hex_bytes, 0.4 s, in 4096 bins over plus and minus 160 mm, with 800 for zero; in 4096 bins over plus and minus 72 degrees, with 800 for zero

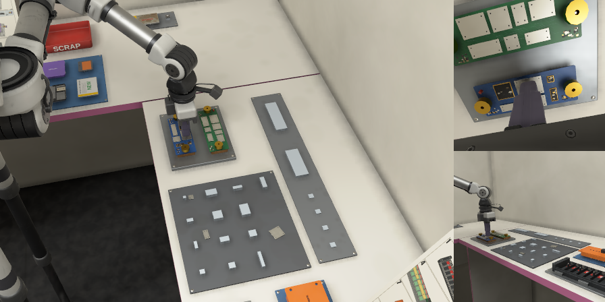R -113 983 1003, 0 100 0, 24 0 -97, 0. Base. Camera 1018, 0 73 69, 100 0 0

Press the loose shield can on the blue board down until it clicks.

8007F6868800800800FF8800800800
